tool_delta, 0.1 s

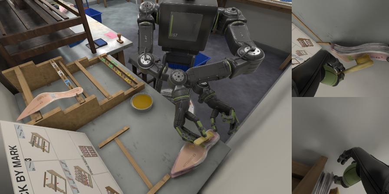R 315 541 295, -24 27 -93, 96 -9 -27, 41, tips 14 18 124, 23 74 125, 6 75 125, -10 40 66, -21 39 60. L 188 468 232, 66 11 -74, 59 -68 43, 4, tips 12 -37 123, 21 -54 126, 4 -58 126, -13 -60 121, -28 -65 110. Base. Camera 1387, -1 75 67, 100 1 0

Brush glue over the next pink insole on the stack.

R503497502500501501501t508499500i500500501m500499500r500500499l500500500 L464471495500501506496t503488496i500507498m500501500r500504499l500500500 B500500500
